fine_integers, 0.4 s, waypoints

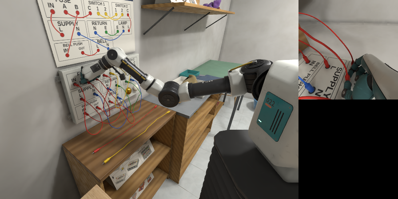R 741 -393 1122, 62 -45 -65, 59 81 0, 2, tips 18 34 106, 19 57 108, 7 45 64, -10 42 57, -22 41 52. Base. Camera 405 329 1404, 1 -88 -47, -100 -1 0
74109,-39276,112241,7053,21839,-3303,188,1767,3405,10605,1888,5689,10814,656,4497,6419,-995,4210,5742,-2177,4139,5192,0,0,0

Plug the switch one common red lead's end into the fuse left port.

74511,-39605,112241,7059,21838,-3295,0,1798,3802,10397,1992,5086,10498,656,4499,6383,-994,4308,5627,-2162,4145,5161,-4,0,-1
